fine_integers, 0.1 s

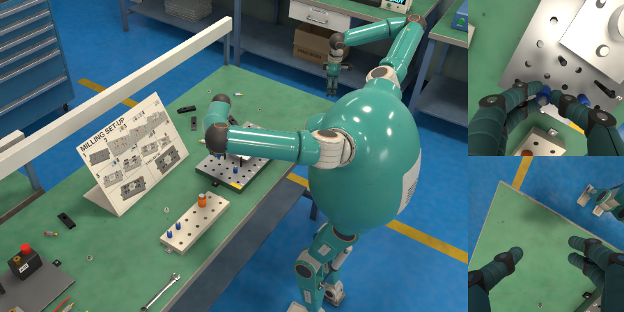R 289 -399 159, 1 0 -100, -54 84 0, 56, tips 0 -37 145, 12 35 147, -12 35 146. L 473 180 98, 3 3 -100, -86 -51 -4, 7, tips 0 12 145, 12 -12 147, -12 -11 146. Base. Camera -370 1297 1311, 43 -62 -66, -82 -58 1
28892,-39878,15860,-8905,30057,28,5582,0,-3748,14537,1151,3543,14663,-1152,3543,14644,47320,17964,9819,-26938,15406,-211,689,0,1245,14538,1151,-1179,14718,-1151,-1129,14601,0,0,0

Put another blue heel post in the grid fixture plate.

28872,-39845,15903,-8903,30045,32,5582,0,-3718,14533,1152,3562,14667,-1152,3654,14644,47425,17515,7335,-26945,15404,-305,0,0,26,14002,1152,106,14218,-1151,-307,14256,-6,14,1
